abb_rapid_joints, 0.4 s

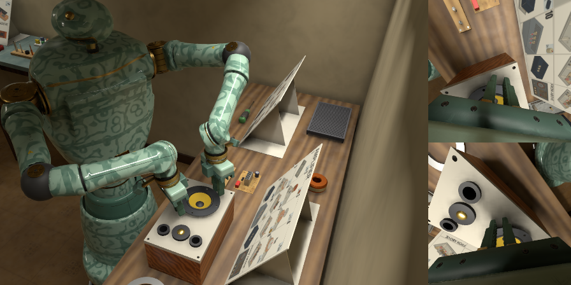R joints 91 18 -84 90 -134 99 140, 528 -15 145, 12 14 -98, -98 16 -9, 13. L joints 118 25 -122 94 -101 73 128, 542 127 144, 11 -1 -99, 99 -11 11, 15. Torso joints 273. Base. Camera 1134 -411 963, -59 52 -62, 66 76 0
T_ROB_R: MoveAbsJ [90.5,17.9,-84.4,90.5,-133.5,99.3,140.1], vmax, fine, tool0;
T_ROB_R: g_MoveTo 13.4;
T_ROB_L: MoveAbsJ [117.6,24.6,-121.7,94.4,-101.1,73.1,128.1], vmax, fine, tool0;
T_ROB_L: g_MoveTo 14.8;
Set_torso [272.7];
Set_base [0.0,0.0,0.0];

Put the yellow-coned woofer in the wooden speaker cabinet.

T_ROB_R: MoveAbsJ [90.0,18.4,-83.6,91.3,-133.4,98.3,140.4], vmax, fine, tool0;
T_ROB_R: g_MoveTo 13.5;
T_ROB_L: MoveAbsJ [117.4,25.3,-121.0,94.9,-100.6,72.4,128.0], vmax, fine, tool0;
T_ROB_L: g_MoveTo 14.7;
Set_base [0.0,-0.1,0.0];
